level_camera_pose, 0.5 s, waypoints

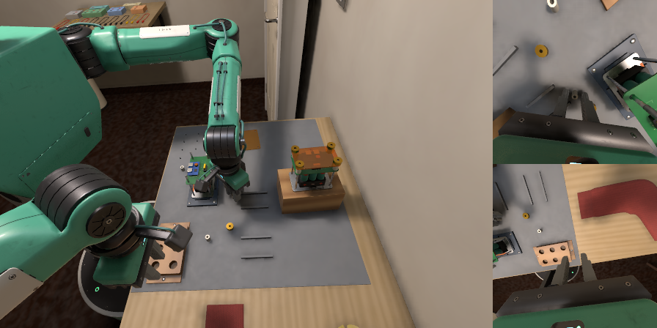R -190 419 138, 1 100 0, 1 0 -100, 24. L -76 571 386, 1 100 0, -67 0 75, 25. Base. Camera 592, -5 75 66, 100 7 0
R452605285501600500501500400024 L481643347501600500433500575025 B500500500

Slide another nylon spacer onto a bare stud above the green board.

L481643346500600500433500575000
